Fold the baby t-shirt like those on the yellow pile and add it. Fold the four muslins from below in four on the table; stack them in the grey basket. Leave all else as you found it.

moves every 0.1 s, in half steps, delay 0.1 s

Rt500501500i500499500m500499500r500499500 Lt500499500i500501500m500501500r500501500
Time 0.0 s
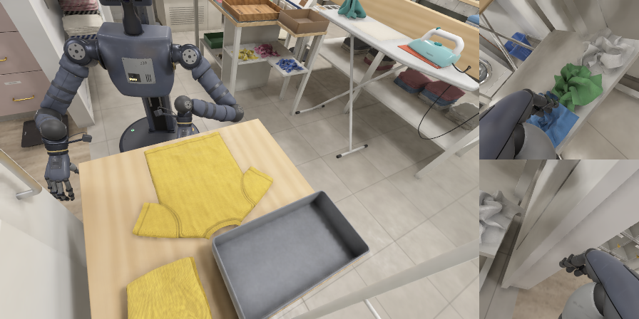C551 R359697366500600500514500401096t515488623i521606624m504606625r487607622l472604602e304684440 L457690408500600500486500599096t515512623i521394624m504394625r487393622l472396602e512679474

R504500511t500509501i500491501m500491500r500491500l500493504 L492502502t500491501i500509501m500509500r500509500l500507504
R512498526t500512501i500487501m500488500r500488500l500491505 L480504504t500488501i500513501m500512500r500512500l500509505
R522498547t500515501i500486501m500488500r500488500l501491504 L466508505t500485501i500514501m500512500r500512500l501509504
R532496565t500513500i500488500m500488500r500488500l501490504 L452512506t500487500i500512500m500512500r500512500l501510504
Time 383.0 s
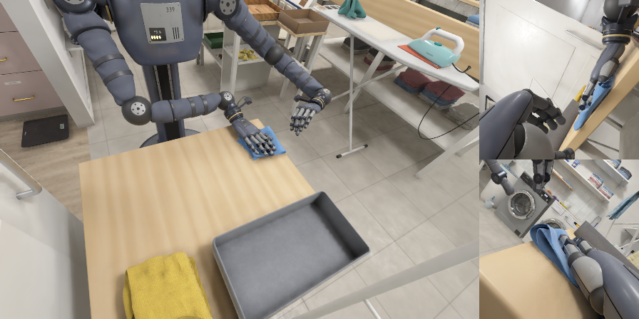C551 R530657393528588462560453436029t555604574i527643596m504653602r482645597l460623585e428620393 L569637407470558424560573532035t515478624i521429626m504428625r487428622l473426609e550614507

R498500498
hold
hold
R498500502502500502500
R498500502505500503500
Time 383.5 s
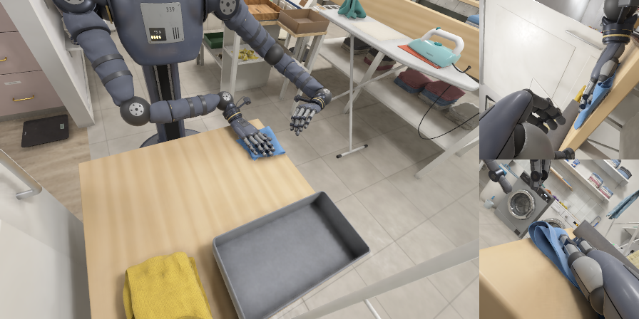C551 R529657393528588462560453436029t555604574i527643596m504653602r482645597l460623585e428620393 L569637407470558424560573532035t515478624i521429626m504428625r487428622l473426609e550614507

R499500504505500503500
R497500505507500505500
R495500507509500504500
R497500505509502504500
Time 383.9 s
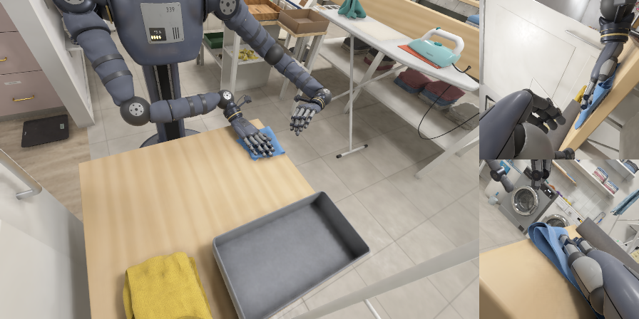C551 R529657394525591466562458433029t555604574i527643596m504653602r482645597l460623585e428620393 L569637407470558424560573532035t515478624i521429626m504428625r487428622l473426609e550614507

R497500505507502505500
Ri500500501
R503502504l500500499
R507502505i500499502
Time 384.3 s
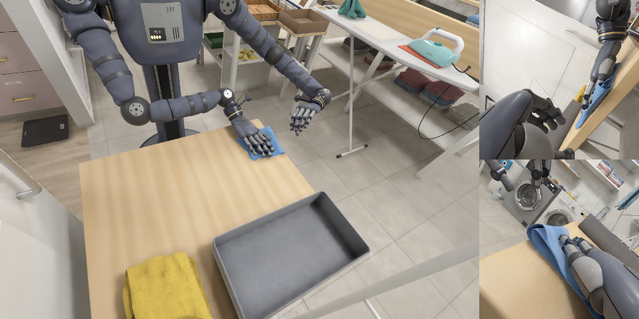C551 R528657395523592469562462431030t555604574i527645595m504654601r482645597l460623585e428620393 L569637407470558424560573532035t515478624i521429626m504428625r487428622l473426609e550614507

R514502507r500500501l500499500
R518502509i500498503m501499502l500499501
R520502508m501498502l500499500
R518502509l499503496e520490506
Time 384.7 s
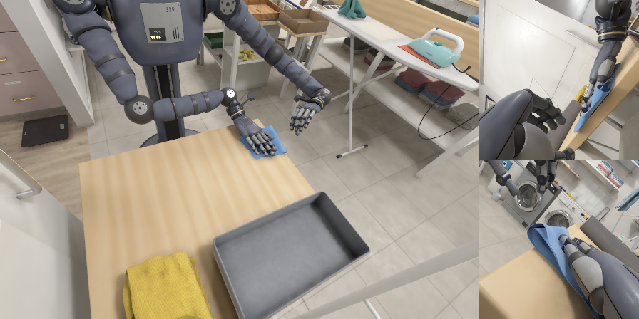C551 R531657397523592469562462431030t555604574i526645596m504654601r482645597l461621588e430620395 L569637407470558424560573532035t515478624i521429626m504428625r487428622l473426609e550614507

R516502507i501499500l499503495e517490505
R511502506l499504494
Rm501499502l500500499
Ri502500499l500499500
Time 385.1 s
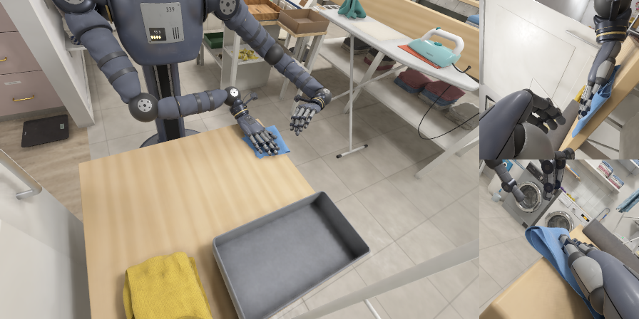C551 R534657398523592469562461431029t555604574i526644597m504653602r482645598l460622587e433618396 L569637407470558424560573532035t515478624i521429626m504428625r487428622l473426609e550614507

Ri502500499
Ri502500499l500503496
R500500500i502500498l499504495 Lt500504500i500496500m500497500r500496500l500497500
R498484500i502500498l499504494 L500506500l500496500
R494464501500498500500i502501496l500499500 L498512498498502502500m500497500
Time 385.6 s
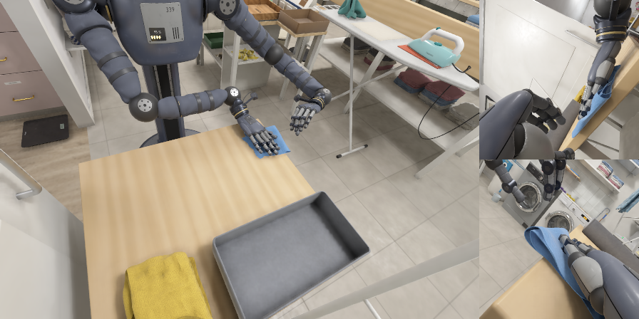C551 R534657398523592469562461431029t555604574i526643597m505653602r482645598l461621588e434618396 L569637407470558424560573532036t515478624i521428626m504427625r487427622l473425609e550614507

R483446497498498498500i501502497m500500499l500499500 L495516497
R468440492499498496500i499502497l500499501 L493516497498502502500
R449448482502498498500i499500501l499504495e460492455 L491516498498502502500
R435458473504496499500 L489514496498502502500
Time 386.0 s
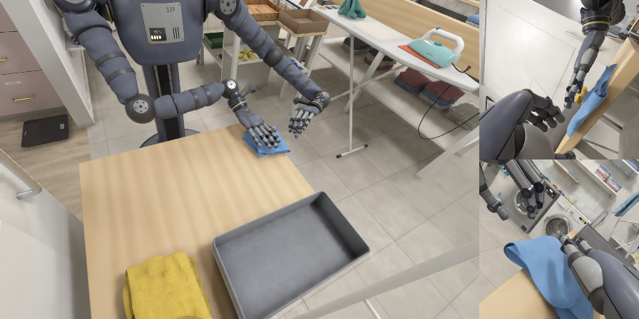C551 R531647398525592469562460432029t555604574i528645595m505652603r482645598l461619590e431617392 L568640406468557424559574531042t515481624i521425626m504425625r487424622l473422609e549616505

R421464465504496499500 L487512497498502502500
R412468461504496499500e416496448 L485510495
R410472461506496499500e412492449 L485506495500500502500
R412472461506496499500e411488455 L485504495498502502500
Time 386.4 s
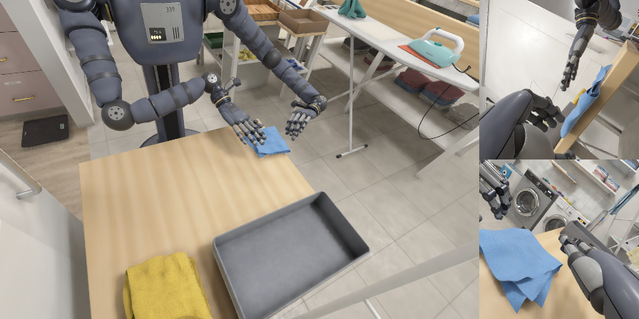C551 R515639391527592472564461433029t555604574i527644597m505653602r482645598l460621588e416617381 L565643405467555424558576529042t515481624i521425626m504425625r487424622l473422609e548618504

R417476464506496501500e413486463 L487504495498502502500
R421476465507496503500e414482469 L486502493
R421478465509496502500e412478471 L484502493
R419478466509496502500e407474474 L484502493
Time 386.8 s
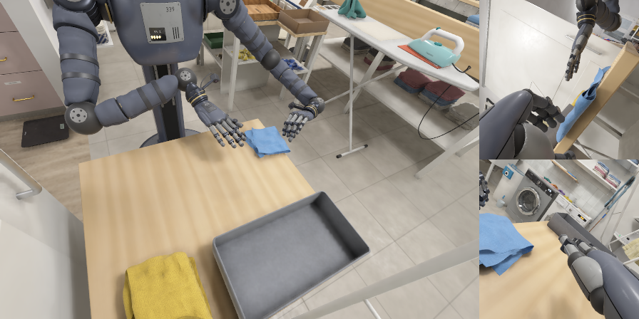C551 R497633383528593477566464434029t555604574i527644597m505653602r482645598l460621588e397614373 L562643404465554424558577528042t515481624i521425626m504425625r487424622l473422609e547619503

R419478466508496500500e404470481 L484500493
R419480466508496500500e400464488 L482500493
R419482464509496502500e396458493 L482500491
R421482463509496502500e396452499 L482500491
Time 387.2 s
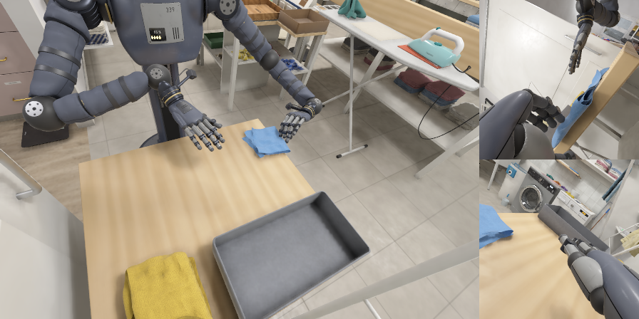C551 R479629376528595484568469434029t555604574i527644597m505653602r482645598l460621588e376607368 L559644402465554424558577528042t515481624i521425626m504425625r487424622l473422609e546620504

R421482463508496500500 L484500491
R421482463506496501500 L484500491
R419484466506496501500 L482500491e499500504
R419484464506496501500 L482500493
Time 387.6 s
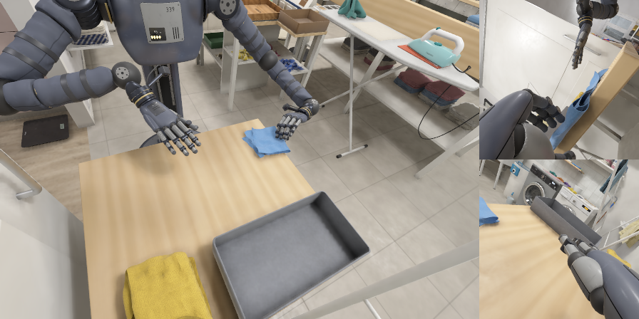C551 R462625368527596490570473434029t555604574i527644597m505653602r482645598l460621588e353596370 L555644400465554424558577528042t515481624i521425626m504425625r487424622l473422609e545621504

R421484461508498500500 L482498493
R421484463508498500500 L480500492
R421486463506498501500 L482500490
R423488463506498501500 L482500491
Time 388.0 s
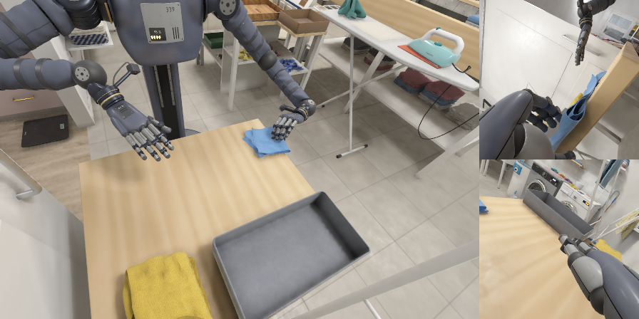C551 R445622361527596496572477435029t555604574i527644597m505653602r482645598l460621588e333582378 L551644399465554424558577528042t515481624i521425626m504425625r487424622l473422609e544621505

R439490470506498501500 L486500493
R457492480 L491500496
R480496490 L495500497
hold
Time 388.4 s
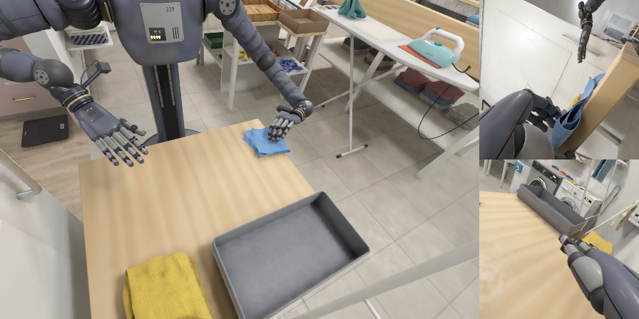C551 R432619354527596500573479435029t555604574i527644597m505653602r482645598l460621588e322572387 L548644397465554424558577528042t515481624i521425626m504425625r487424622l473422609e543622505

hold
R500502500
Lt500495500i500506500m500504500r500504500l500505500
R500500500 L502498502t500494500m500505500r500505500l500506500
L502496502t500494500i500507500m500505500r500505500
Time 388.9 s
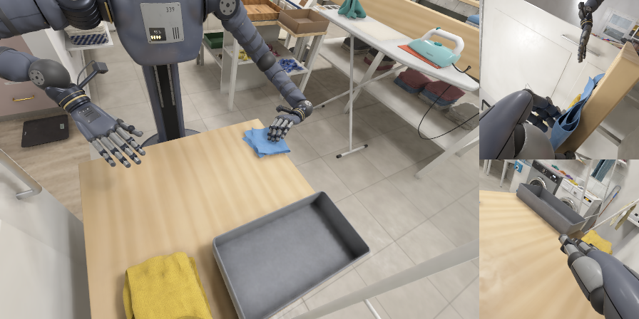C551 R431619354527596500573479435029t555604574i527644597m505653602r482645598l460621588e322571388 L548644397465554424558577528040t515481624i521426626m504425625r487425622l473423609e543622505

L502496502t500501500i500507500m500505500r500505500l500505500
L502496502i500507500m500505500r500505500l500505500
L502496502i500507500m500505500r500505500l500505500
L504496501i500507500m500505500r500505500l500505500
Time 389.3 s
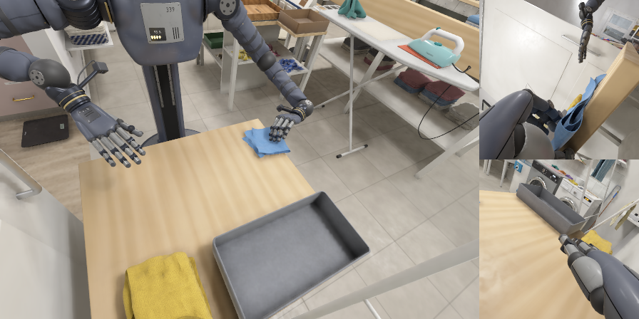C551 R431619354527596500573479435029t555604574i527644597m505653602r482645598l460621588e322571388 L549643397465554424558577528030t514479625i521436626m504432625r487432622l473431609e543622505

L505496503i500507500m500505500r500505500l500505500
L505494503i500507500m500505500r500505500l500505500
L504496501i500507499m500505500r500505500l500505500
L504496501i500508499m500505500r500505500l500505500
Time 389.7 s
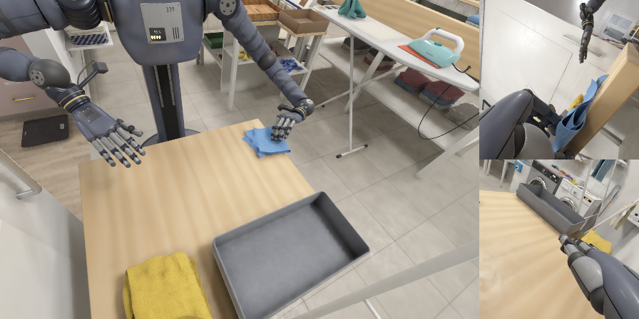C551 R431619354527596500573479435029t555604574i527644597m505653602r482645598l460621588e322571388 L549642398465554424558577528024t514480625i521444626m504439625r487439622l472437609e544622505

L504496501i500507499m500505500r500505500l500505500
L505498503m500505500r500505500l500505500
Lm500506500r500505500l500505500
L504502501m500506500r500506500l500505500
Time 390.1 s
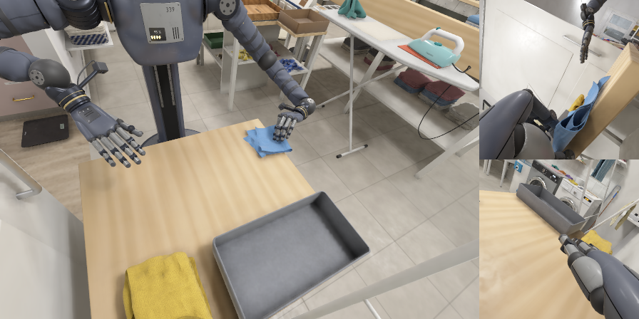C551 R431619354527596500573479435029t555604574i527644597m505653602r482645598l460621588e322571388 L550641398465554424558577528017t514480625i521452625m504445626r487445622l472443609e544621505

Lm500506500r500506500l500505500
Lt501488498i499505498m500502498r500505500l501505500
Lt503471493i498513495m501505497
Lt504459485i497520490m501508495
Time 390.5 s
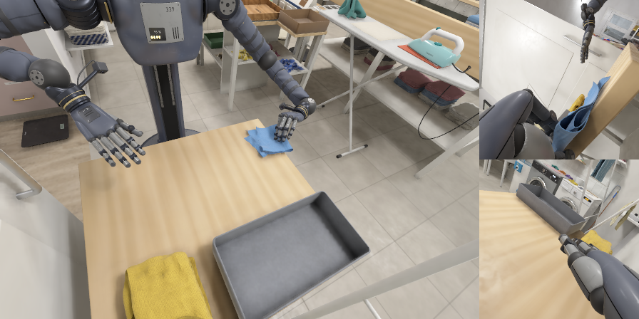C551 R431619354527596500573479435029t555604574i527644597m505653602r482645598l460621588e322571388 L551641398465554424557577528011t515477624i521452625m504452625r487452622l472450609e544621505

Lt505461482i497523488m501510495
L500506500
Lt505464481m501512494
Lt505463481m503513494
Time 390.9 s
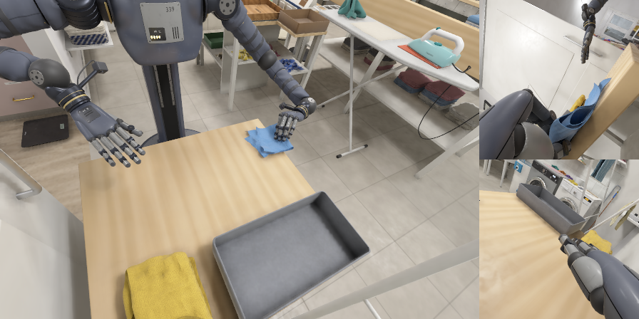C551 R431619354527596500573479435029t555604574i527644597m505653602r482645598l460621588e322571388 L551641398465554423557577528000t515466623i521451625m503452625r487453622l473451609e544621505

hold
hold
Lt505462481
hold
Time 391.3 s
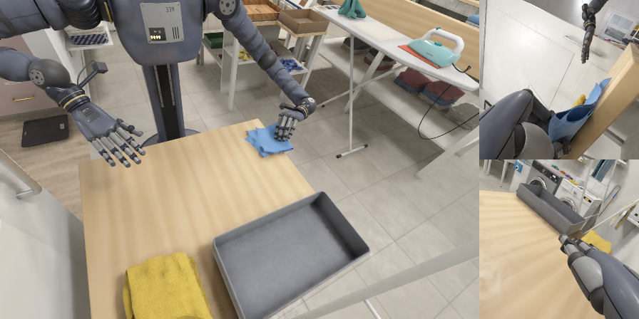C551 R431619354527596500573479435029t555604574i527644597m505653602r482645598l460621588e322571388 L551641398465554423557577528000t515466623i521451625m503452626r487453622l473451609e544621505

hold
L498508500502500500500
L498506500
L498496498505500493500
L495484497507500486500
L493468493510498480500e527464521
L490454492509498476500e533452524
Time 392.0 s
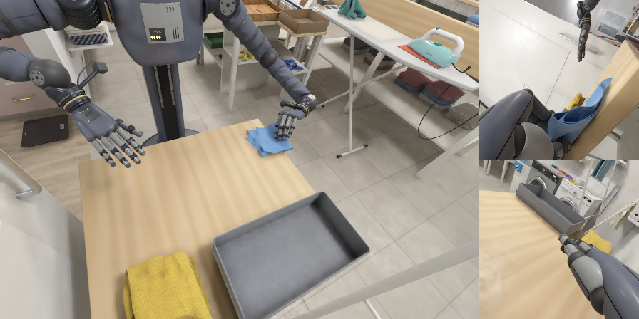C551 R431619354527596500573479435029t555604574i527644597m505653602r482645598l460621588e322571388 L551639398469559425562572531000t515466623i521451625m503452626r487453622l473451609e546619507

L488448490511498473500
L483450489510498471500
L483450487510498471500
L483452487510498471500
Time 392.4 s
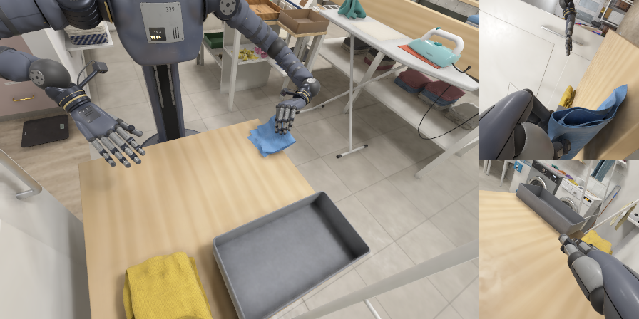C551 R431619354527596500573479435029t555604574i527644597m505653602r482645598l460621588e322571388 L548628396484569430575555537000t515466623i521451625m503452626r487453622l473451609e553608511

L487452486510498471500
L493450485509500474500
L504444479509500476500
L510442471509498476500
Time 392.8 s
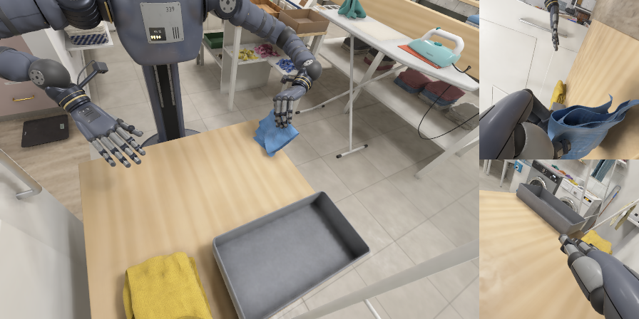C551 R431619354527596500573479435029t555604574i527644597m505653602r482645598l460621588e322571388 L547618393499576436584536541000t515466623i521451625m503452626r487453622l473451609e560596510

L517442464507498474500
L520448459507500476500
L524464456506500480500
L526480456503500485500
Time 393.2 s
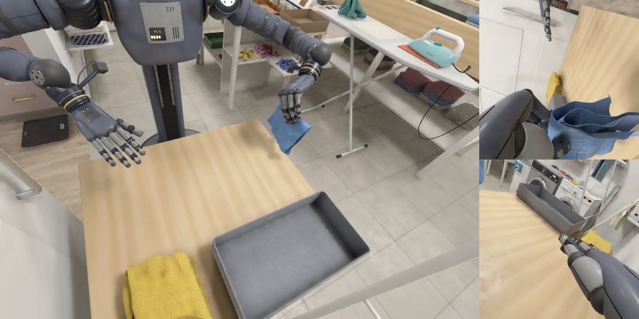C551 R431619354527596499573479435029t555604574i527644597m505653602r482645598l460621588e322571388 L550608386512579440588519544000t515466623i521451625m503452626r487452622l473451609e565592499

L528490456502500491500
L532492455503500493500
L535494454501500494500
L537494452501500494500
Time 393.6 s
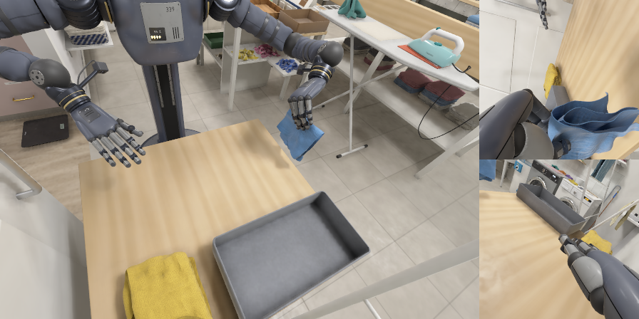C551 R431619354527596499573479435029t555604574i527644597m505653602r482645598l460621588e322571388 L558604375519579442589510544000t515466623i521451625m503452626r487452622l473451609e565593486

L541494449501500496500
L544494448501500494500
L546498448501498494500
L546498448501498494500
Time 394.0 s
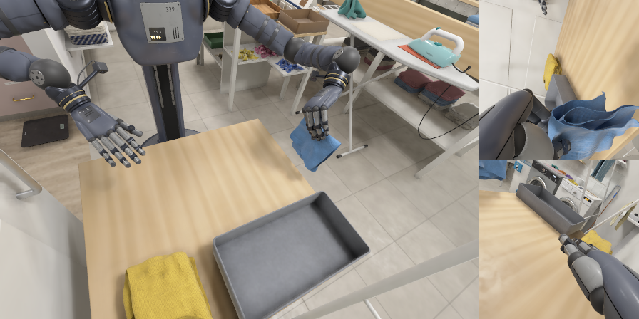C551 R431619354527596500573479435029t555604574i527644597m505653602r482645598l460621588e322571388 L567603364522579443590507544000t515466623i521451625m503452626r487452622l473451609e564593473

L538498455501500496500
L528498468501500496500
L515500485
hold
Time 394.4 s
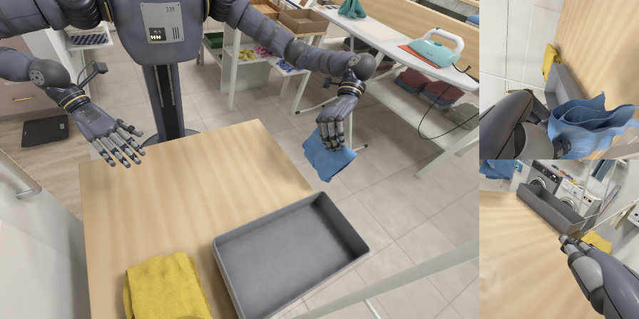C551 R431619354527596500573479435029t555604574i527644597m505653602r482645598l460621588e322571388 L575603356525579444590503544000t515466623i521451625m503452626r487452622l473451609e562590461

hold
hold
hold
hold
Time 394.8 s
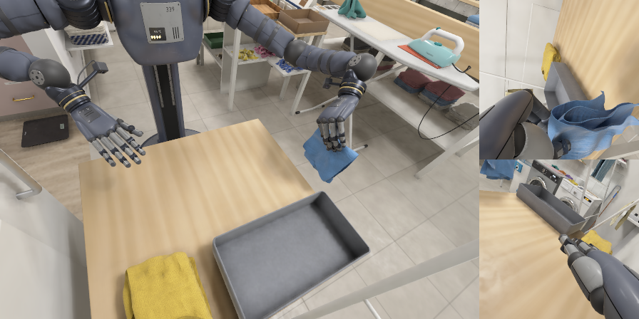C551 R431619354527596500573479435029t555604574i527644597m505653602r482645598l460621588e322571388 L575603356525579444589503545000t515466623i521451625m503452626r487452622l473451609e562590461

hold
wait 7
B501500500
B509500500
B524500500
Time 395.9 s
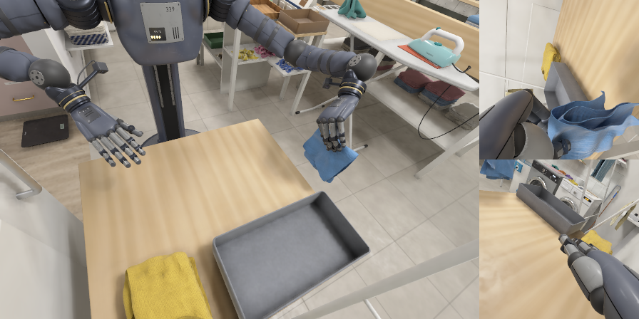C551 R431619354527596500573479435029t555604574i527644597m505653602r482645598l460621588e322571388 L575603356525579444589503545000t515466623i521451625m503452626r487452622l473451609e562590461

B540500500
B549500500
B551500500
B544500500
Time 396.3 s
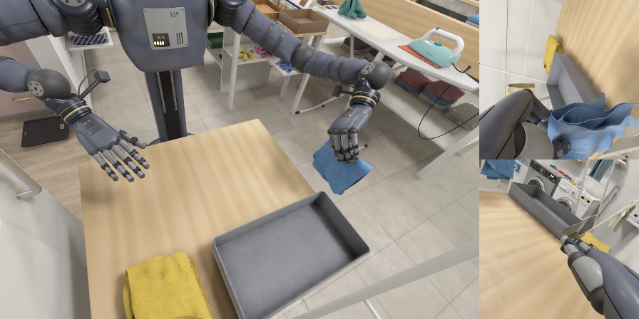C551 R438619341527596499573479435029t555604574i527644597m505653602r482645598l460621588e328571375 L582603343525579444589503545000t515466623i521451625m503452626r487452622l473451609e569590448

B531500500
B514500500
hold
hold
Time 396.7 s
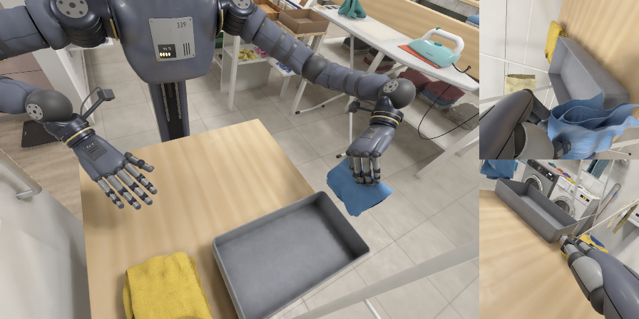C551 R444620327527596500573480435029t555604574i527644597m505653602r482645598l460621588e335571362 L588604329525579444589503545000t515466623i521451625m503452626r487452622l473451609e575590435

hold
hold
hold
hold
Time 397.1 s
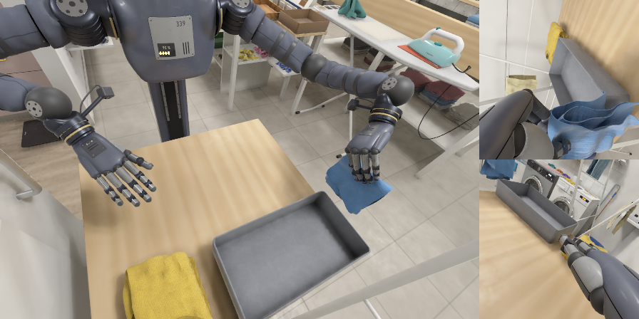C551 R444619328527596500573479435029t555604574i527644597m505653602r482645598l460621588e334571362 L588603330525579444589503545000t515466623i521451625m503452626r487452622l473451609e575590435

hold
hold
hold
hold
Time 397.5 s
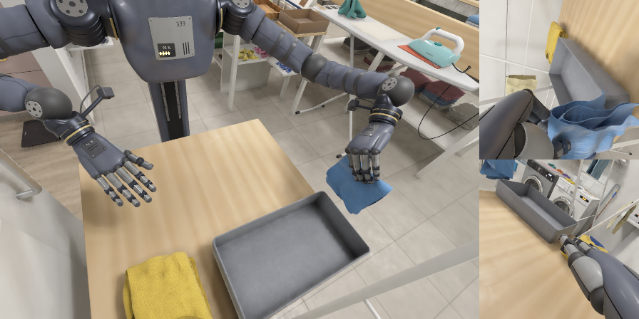C551 R444619328527596500573479435029t555604574i527644597m505653602r482645598l460621588e334571362 L587603330525579444589503545000t515466623i521451625m503452626r487452622l473451609e575590435

hold
L509502494
L521504483
L529510472
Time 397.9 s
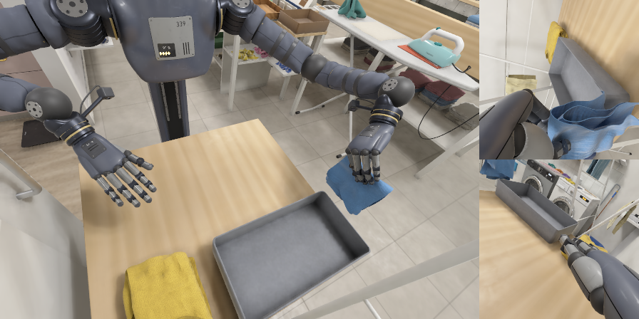C551 R444619328527596500573479435029t555604574i527644597m505653602r482645598l460621588e334571362 L588603330525579444589503545000t515466623i521451625m503452626r487452622l473451609e575589435

L532516465502500498500
L525518464
L517520466
L505524466501500496500
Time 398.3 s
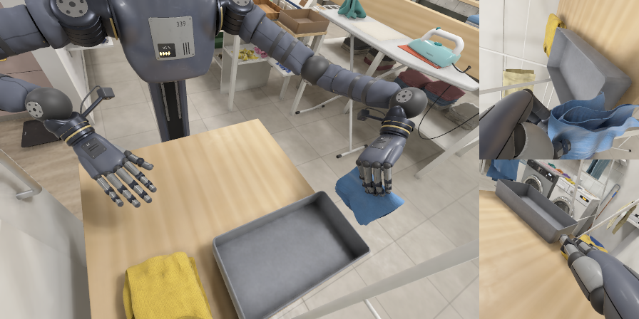C551 R444619328527596500573479435029t555604574i527644597m505653602r482645598l460621588e334571362 L594606323525579444590503544000t515466623i521451625m503452626r487452622l473451609e572586426

L491528465
L475522468503500493500
L465516477503498493500
L457510478503498493500
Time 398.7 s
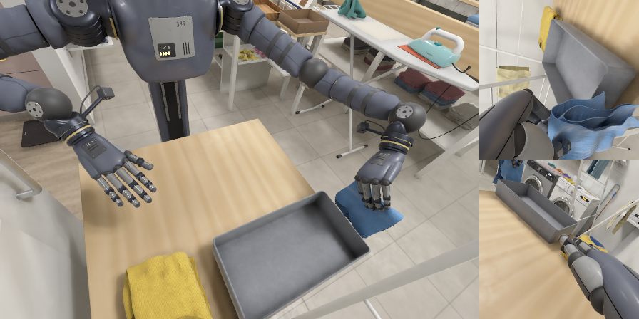C551 R444619328527596500573479435029t555604574i527644597m505653602r482645598l460621588e334571362 L593612316528579445590499544000t515466623i521451625m503452626r487452622l473451609e568586418

L453510479503500493500
L452510477503500493500
L452514477503500493500
L457518478503500493500
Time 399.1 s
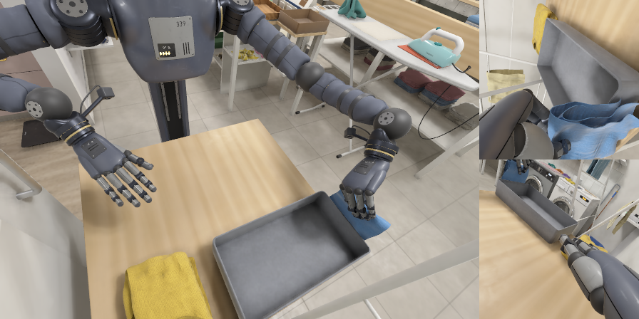C551 R444619328527596500573479435029t555604574i527644597m505653602r482645598l460621588e334571362 L584614311532579447589494545000t515466623i521451625m503452626r487452622l473451609e566588417

L459522480504500491500
L459526482504502491500
L459526482504500491500
L461530481505500493500
